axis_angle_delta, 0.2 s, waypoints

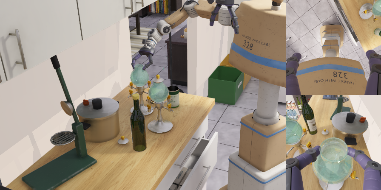R 392 -574 278, 75 43 -50, 50 -87 0, 45, tips 0 -30 145, 0 31 146. L 281 -43 606, 0 0 -100, 0 -100 0, 126, tips 0 75 146, 0 -74 147. Base. Camera 1338 1062 1082, -45 -77 -46, -85 53 -6

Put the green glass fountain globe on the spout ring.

right position: -0.1 0.0 -0.1; gripper: 3.0; thumb: 0.0 3.3 -1.3; index: 0.0 -4.6 -2.2
left position: 0.0 0.0 0.0
base: 0.0 0.0 0.0
